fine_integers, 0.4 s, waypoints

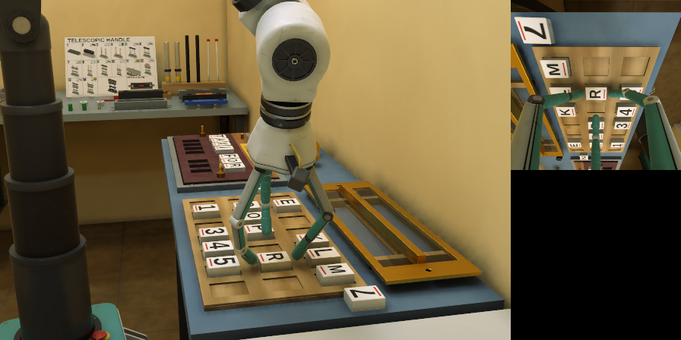R 300 -599 33, 5 31 -95, -77 61 16, 57, tips 0 -35 199, 30 18 200, -30 17 199. Base. Camera 26 -1263 360, 34 90 -29, 94 -35 0
29974,-59940,3347,-12502,26577,3843,5656,0,-3466,19934,3017,1762,19987,-2982,1723,19921,0,0,0

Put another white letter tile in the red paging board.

29974,-59940,2747,-12565,26562,3823,5519,0,-3458,19936,2852,1659,19935,-2911,1661,19849,3,-57,1
